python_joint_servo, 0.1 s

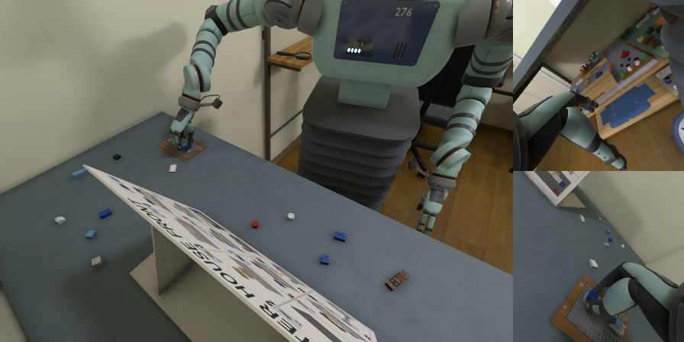R joints -36 68 13 127 47 -56 66, 303 -464 824, 1 0 -100, 96 -29 1, 4, tips 12 28 104, 13 51 105, 6 38 52. L joints -41 19 -17 118 2 -37 31, 174 250 641, 0 0 -100, -100 0 0, 81, tips 13 10 103, 18 -89 104, 3 -90 105. Torso joints 243. Base. Camera 777 -3 1286, -66 -31 -68, -40 92 -4
right.servo_j([-0.622, 1.188, 0.224, 2.218, 0.825, -0.979, 1.158])
right.gripper.move(0.004)
right.move_thumb(0.012, 0.028, 0.104)
right.move_index(0.013, 0.051, 0.105)
right.move_middle(0.006, 0.038, 0.052)
left.servo_j([-0.717, 0.336, -0.288, 2.068, 0.031, -0.646, 0.544])
left.gripper.move(0.081)
left.move_thumb(0.013, 0.010, 0.103)
left.move_index(0.018, -0.089, 0.104)
left.move_middle(0.003, -0.090, 0.105)
torso.move(0.243)
base.move(0.000, 0.000, 0.000)

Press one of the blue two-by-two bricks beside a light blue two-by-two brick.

right.servo_j([-0.618, 1.187, 0.218, 2.214, 0.825, -0.978, 1.157])
right.gripper.move(0.005)
right.move_thumb(0.012, 0.027, 0.104)
right.move_index(0.013, 0.053, 0.105)
left.servo_j([-0.717, 0.336, -0.288, 2.069, 0.032, -0.646, 0.544])
